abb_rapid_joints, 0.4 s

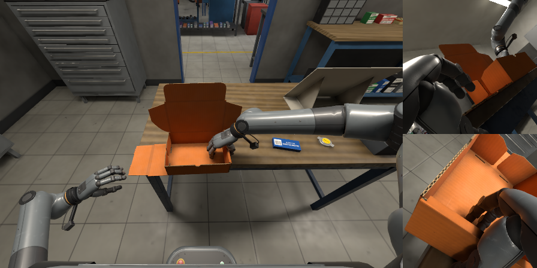R joints 77 60 -95 107 108 -36 -43, 507 -89 821, 1 -8 -100, 0 100 -8, 58, tips 17 11 123, 27 89 124, 6 81 124, -15 76 121. L joints -16 22 29 89 122 -92 -93, 386 329 802, 43 -74 -51, -26 44 -86, 58, tips 17 -9 124, 27 -84 125, 6 -84 124, -16 -84 121. Torso joints 638. Base. Head 0 49. Camera 124 1 1391, 66 0 -75, 0 -100 0
T_ROB_R: MoveAbsJ [77.1,60.1,-95.4,106.9,108.3,-36.5,-42.9], vmax, fine, tool0;
T_ROB_R: g_MoveTo 57.5;
T_ROB_R: Set_thumb [17.2,11.3,123.5];
T_ROB_R: Set_index [27.5,89.4,124.1];
T_ROB_R: Set_middle [5.6,81.1,124.1];
T_ROB_R: Set_ring [-15.2,76.4,121.3];
T_ROB_L: MoveAbsJ [-15.6,21.7,29.2,88.7,122.4,-92.0,-93.2], vmax, fine, tool0;
T_ROB_L: g_MoveTo 58.3;
T_ROB_L: Set_thumb [17.1,-9.3,123.5];
T_ROB_L: Set_index [26.9,-83.9,124.6];
T_ROB_L: Set_middle [5.6,-84.3,124.5];
T_ROB_L: Set_ring [-15.9,-84.3,121.0];
Set_torso [638.5];
Set_base [0.0,0.0,0.0];
Set_head [0.1,48.7];

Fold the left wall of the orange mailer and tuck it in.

T_ROB_R: MoveAbsJ [77.5,58.9,-97.5,106.1,105.6,-36.3,-40.9], vmax, fine, tool0;
T_ROB_R: g_MoveTo 53.6;
T_ROB_R: Set_index [26.5,81.1,124.8];
T_ROB_R: Set_middle [5.6,81.3,124.2];
T_ROB_R: Set_ring [-15.6,76.2,121.3];
T_ROB_L: MoveAbsJ [-8.8,16.2,29.0,71.9,122.7,-95.8,-105.1], vmax, fine, tool0;
T_ROB_L: g_MoveTo 58.2;
T_ROB_L: Set_thumb [17.2,-9.2,123.5];
T_ROB_L: Set_index [26.8,-84.3,124.6];
T_ROB_L: Set_middle [5.6,-83.7,124.6];
T_ROB_L: Set_ring [-16.1,-85.3,121.1];
Set_torso [637.6];
